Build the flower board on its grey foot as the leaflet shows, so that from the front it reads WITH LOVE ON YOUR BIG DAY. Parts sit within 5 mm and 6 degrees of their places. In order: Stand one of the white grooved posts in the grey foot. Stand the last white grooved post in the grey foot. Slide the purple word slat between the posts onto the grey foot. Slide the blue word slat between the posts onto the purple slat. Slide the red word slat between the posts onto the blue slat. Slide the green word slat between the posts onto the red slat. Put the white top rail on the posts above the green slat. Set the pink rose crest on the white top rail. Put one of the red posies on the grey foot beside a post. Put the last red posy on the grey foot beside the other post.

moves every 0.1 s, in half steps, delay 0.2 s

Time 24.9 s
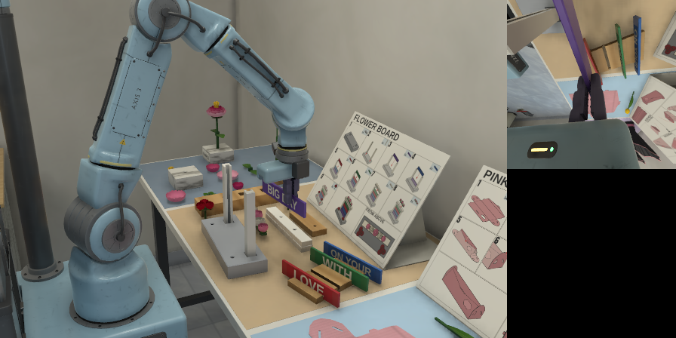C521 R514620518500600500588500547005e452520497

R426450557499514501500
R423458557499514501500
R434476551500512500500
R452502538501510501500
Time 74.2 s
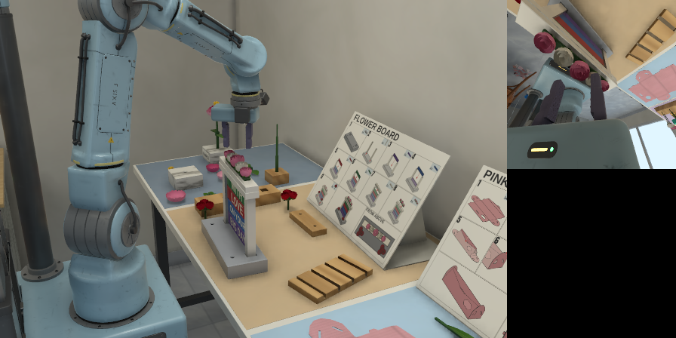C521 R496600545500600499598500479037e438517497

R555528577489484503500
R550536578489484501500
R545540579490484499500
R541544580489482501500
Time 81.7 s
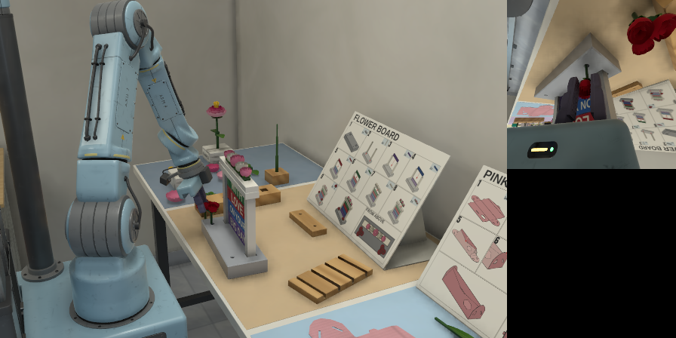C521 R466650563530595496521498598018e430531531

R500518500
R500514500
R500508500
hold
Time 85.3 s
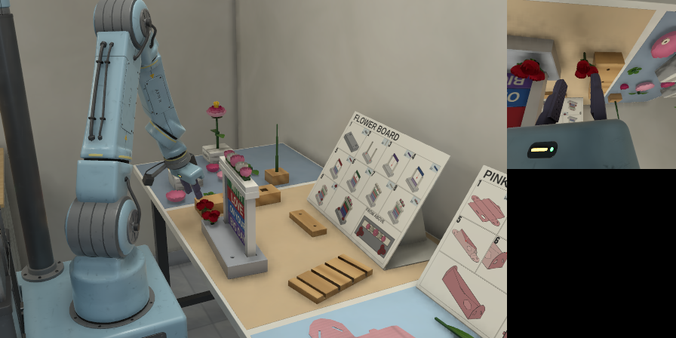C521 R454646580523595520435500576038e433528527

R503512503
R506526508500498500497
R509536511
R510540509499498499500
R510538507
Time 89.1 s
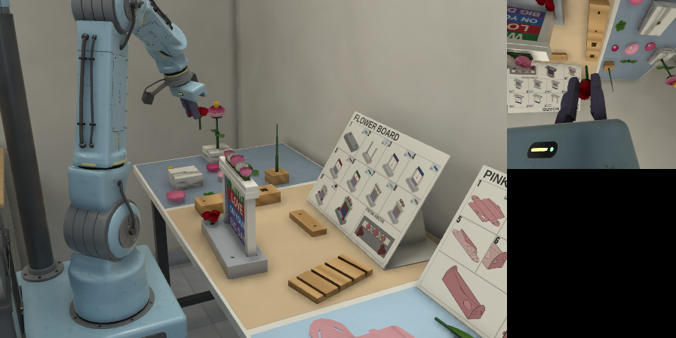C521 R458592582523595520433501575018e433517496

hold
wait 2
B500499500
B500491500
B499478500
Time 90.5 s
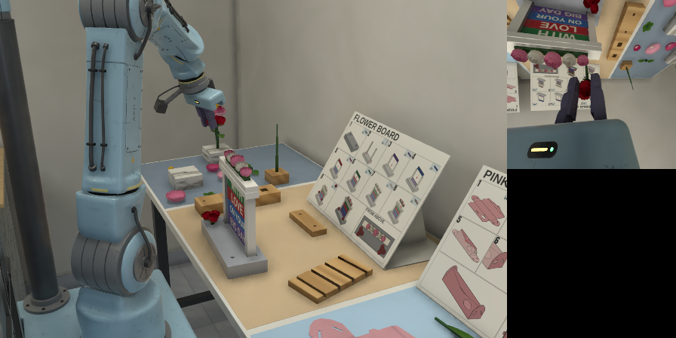C521 R472591551523595520433501575018e446517465

hold
hold
hold
hold
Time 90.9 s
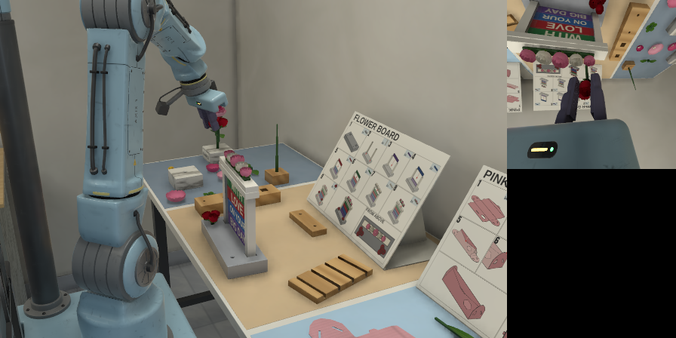C521 R472591551523595520433501575018e447517464

R495504493500508500500
R492508485500516500500
R488514475500524500500
R484520470500532500500
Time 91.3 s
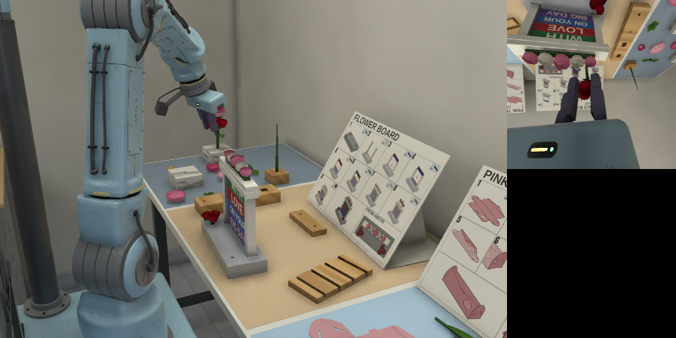C521 R471592549525595519438501578018e446516463

R483526465500536500500
R483530463500536500500
R487532461500536500500
R490538461499538501500
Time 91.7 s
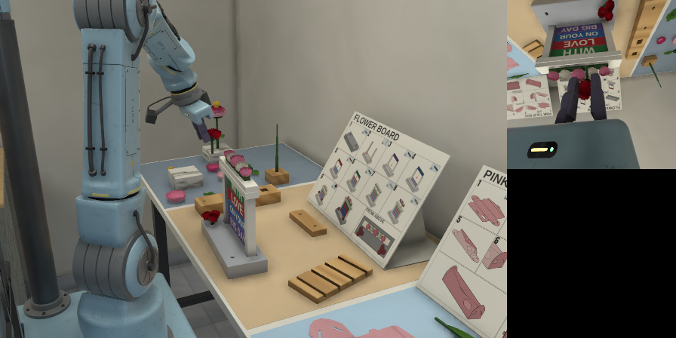C521 R468597541529595512460501592018e444516461

R494546462499538501500
R498554460500538500500
R505564459500536500500
R512576457500536500500
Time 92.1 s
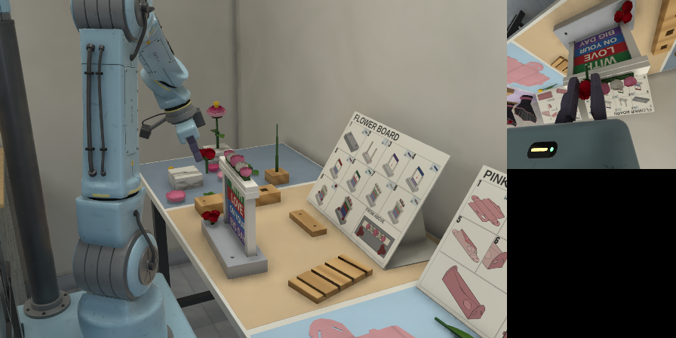C521 R466607533531595503488501599018e444516462

R522586461500532500500
R531594466501528501500
R540598471501520501500
R543594477500514500500
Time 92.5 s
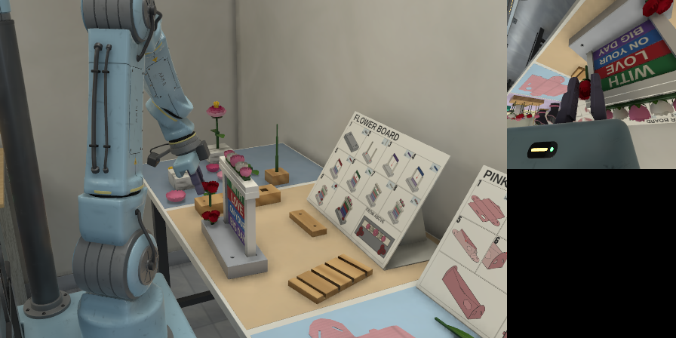C521 R471626524531595496512500599018e447518470

R540580483
R535564488500502500500
R522540493500502500500
R514522497
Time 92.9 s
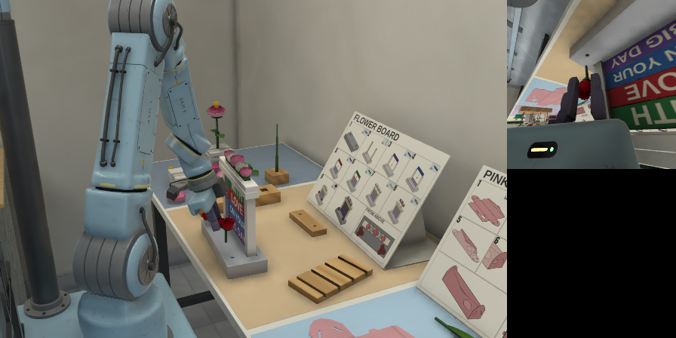C521 R480644520530595494519500598018e453524485

R504508498500500500500
hold
hold
hold
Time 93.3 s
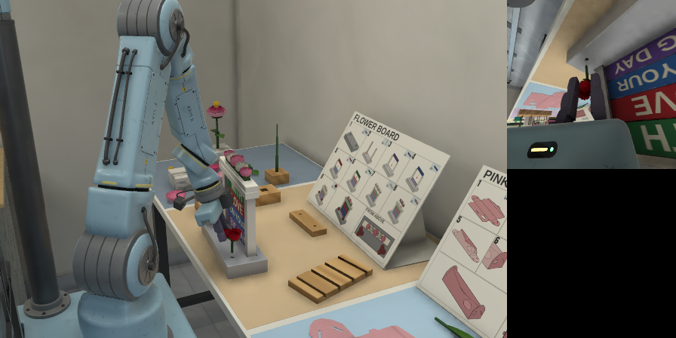C521 R481647520530595494519500598018e454525488

R501500501
hold
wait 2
R499506501503500500500
R496514504504502498500
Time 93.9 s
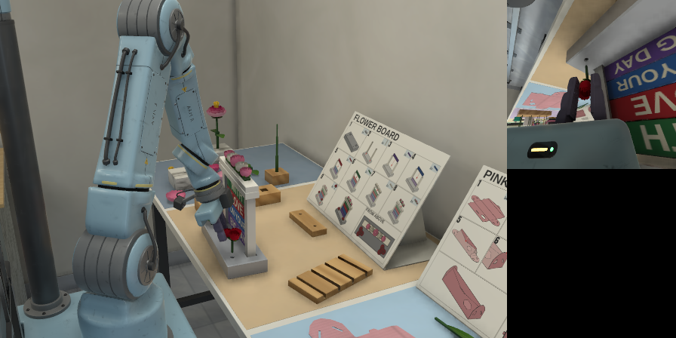C521 R481647520530595494519500598018e454525488

R497520503
R500522500
R500524500
R500526500
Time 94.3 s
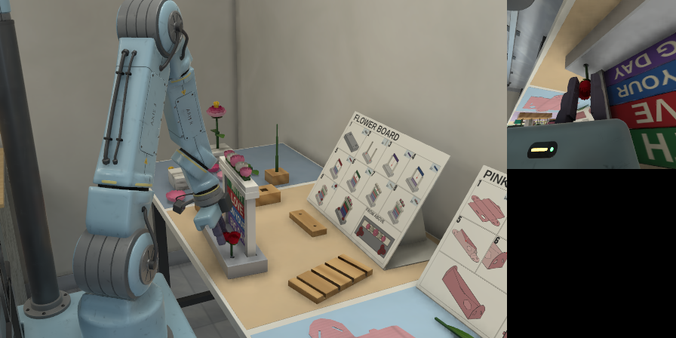C521 R481650520531595495520498598018e453527492

R500524500
R500518500
hold
R500502500
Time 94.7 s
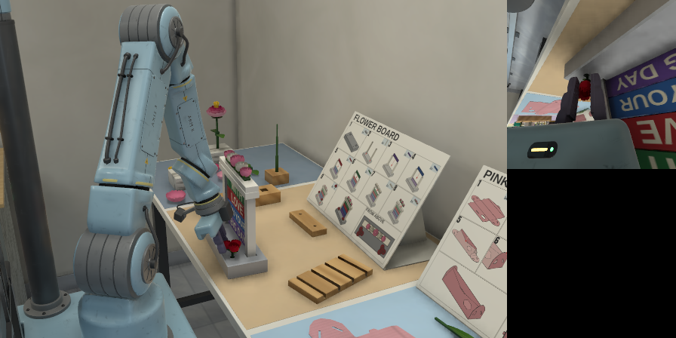C521 R481655520531595495520498598018e452530497

hold
hold
R500500503500500500516
R500500506
R500498508
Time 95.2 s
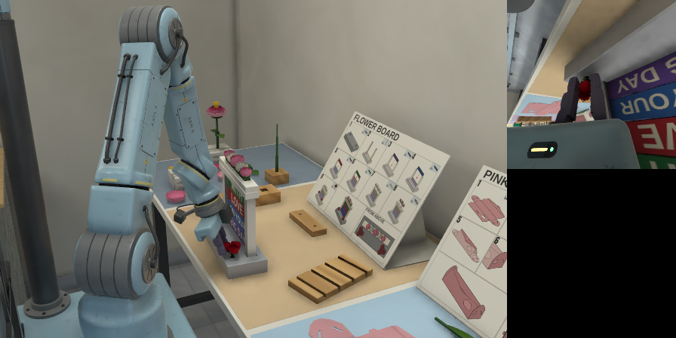C521 R481656520531595495520499598018e452531498

R500494506
R493484505
R486472503500500500538
R478452504
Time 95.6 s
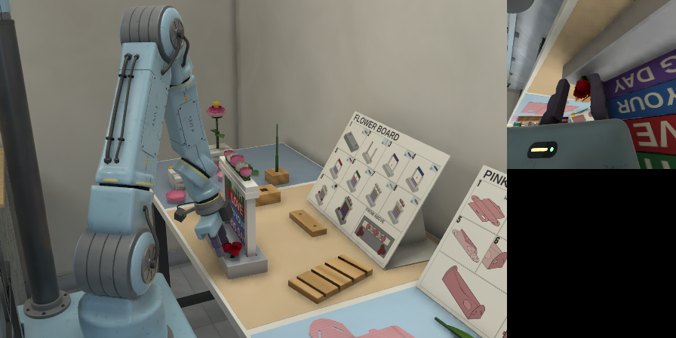C521 R480654522531595495520499598034e453530496

R473436505
R475424504
R480424501
R489434501
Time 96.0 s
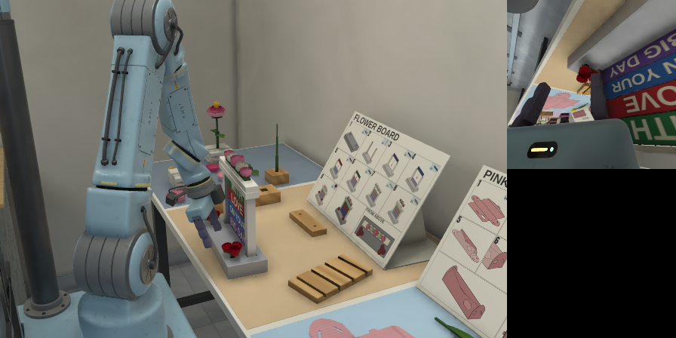C521 R475641523531595495520498598072e451523483

R493452502
R499470501
R500482500
hold
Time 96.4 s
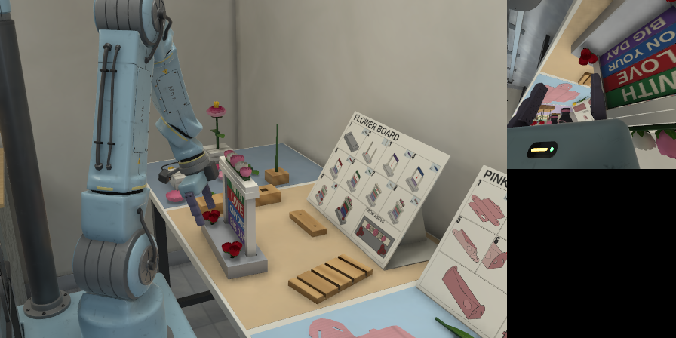C521 R473630523531595495520499598072e448519473

hold
hold
R500500500
hold
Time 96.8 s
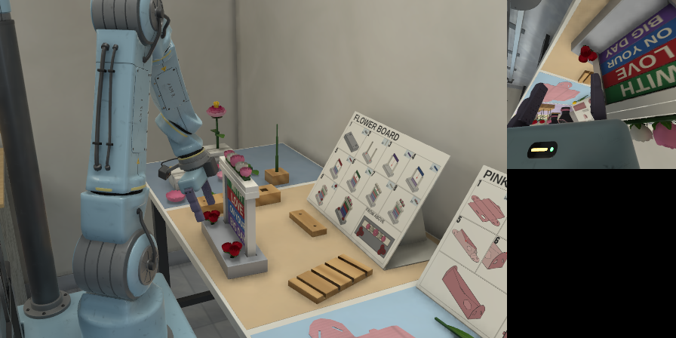C521 R473629523531595495520499598072e448519472

hold
hold
hold
hold
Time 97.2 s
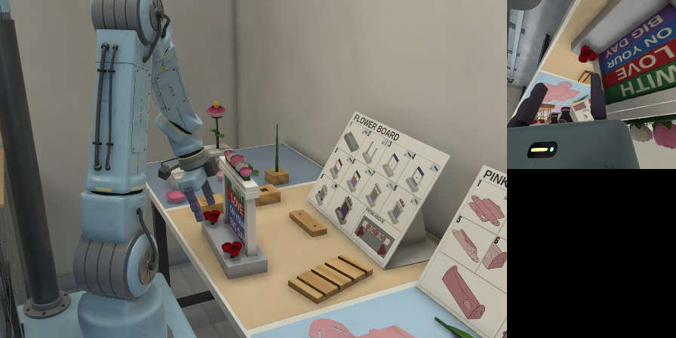C521 R473629523531595495520499598072e448519472

hold
hold
hold
hold
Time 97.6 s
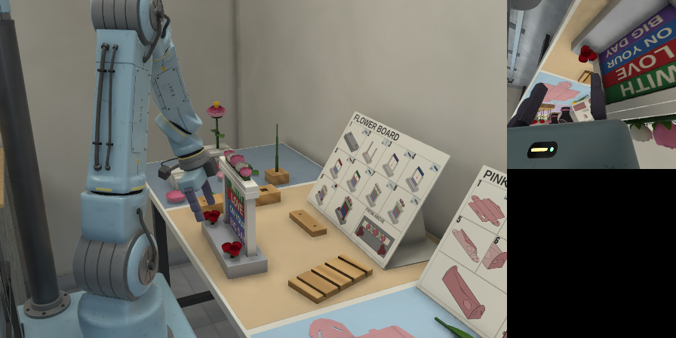C521 R473629523531595495520499598072e448519472

done
